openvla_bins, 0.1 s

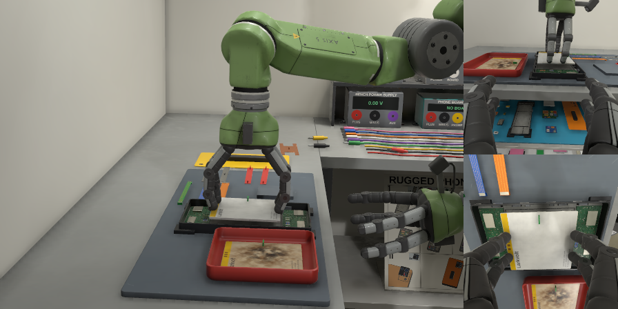R 25 74 1112, -2 97 22, 100 4 -7, 87, tips 18 -51 147, 18 51 147, -18 51 147, -18 -53 147. L 201 106 1064, -99 13 10, 7 -23 97, 126, tips 18 74 147, 18 -74 147, -18 -74 146, -18 74 147. Base. Camera 379, 1 -97 -24

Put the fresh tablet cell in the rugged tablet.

128 131 128 125 127 131 144 128 128 128 128 128 128 128 128 128 128 128 128 128 128 128 128 128 128 255 128 128 128 128 128 128 128 128 128 128 128 128 128 128 128
